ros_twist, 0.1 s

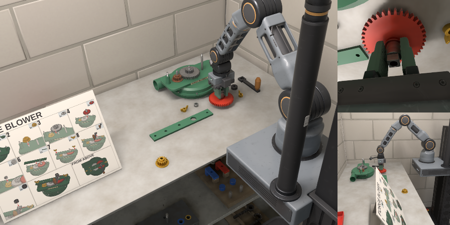R 507 -34 53, 0 0 -100, -8 -100 0, 23. Base. Camera -552 787 1015, 69 -37 -62, -52 -85 -7

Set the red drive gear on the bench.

twist: {linear: {x: 0.000, y: 0.000, z: 0.000}, angular: {x: 0.00, y: 0.00, z: 0.00}}
gripper: {position: 0.044}
cmd_vel: {linear: {x: 0.000, y: 0.000}, angular: {z: 0.00}}
